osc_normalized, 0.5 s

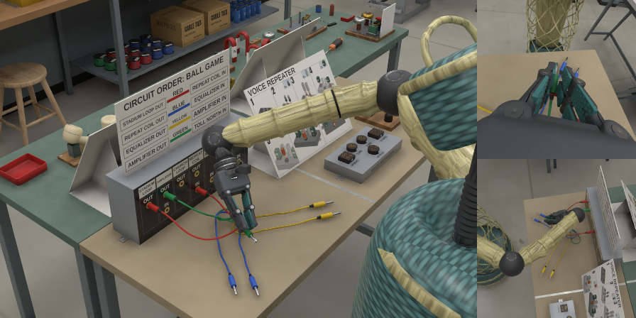R 663 -94 117, -73 20 -65, 26 96 1, 14. Camera -275 743 1139, 63 -55 -55, -66 -75 0

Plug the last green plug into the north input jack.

[0.125, -0.028, 0.126, 0.044, 0.076, -0.567, 1.00]
